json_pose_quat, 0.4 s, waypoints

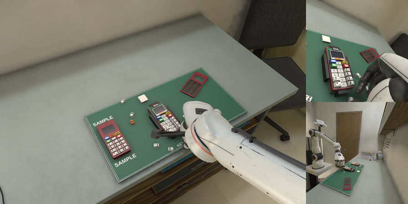R 544 -58 27, 5 -5 -100, 78 -63 7, 3, tips 24 49 154, 25 85 157, 9 61 105, -14 57 94, -30 56 84. Base. Camera 262 267 688, 53 -35 -77, -50 -86 5
{"arm": {"position": [0.544, -0.058, 0.027], "rotation": [0.032, 0.902, 0.431, 0.014], "gripper": 0.003, "thumb": [0.024, 0.049, 0.154], "index": [0.025, 0.085, 0.157], "middle": [0.009, 0.061, 0.105], "ring": [-0.014, 0.057, 0.094], "little": [-0.030, 0.056, 0.084]}, "base": [0.000, 0.000, 0.000]}

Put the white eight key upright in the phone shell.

{"arm": {"position": [0.543, -0.059, 0.009], "rotation": [0.034, 0.900, 0.434, 0.016], "gripper": 0.002, "thumb": [0.024, 0.050, 0.154], "index": [0.026, 0.084, 0.157], "ring": [-0.014, 0.057, 0.093], "little": [-0.030, 0.055, 0.084]}}
